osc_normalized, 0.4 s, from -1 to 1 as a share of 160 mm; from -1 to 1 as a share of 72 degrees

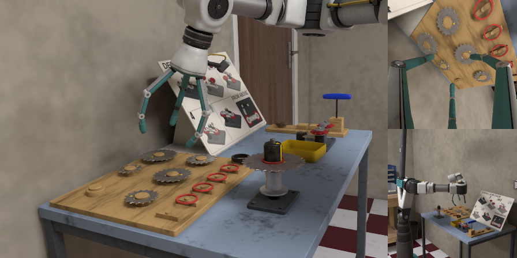R 602 -101 122, 39 4 -92, -41 90 -13, 105, tips 0 -59 199, 51 29 200, -51 29 199. Camera 110 588 322, 51 -83 -23, -86 -51 -7

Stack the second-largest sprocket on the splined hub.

[0.397, -0.287, -0.237, -0.007, 0.206, -0.090, -0.21, 0.000, 0.000, 0.000, 0.000, 0.000, 0.000, 0.000, 0.000, 0.000]
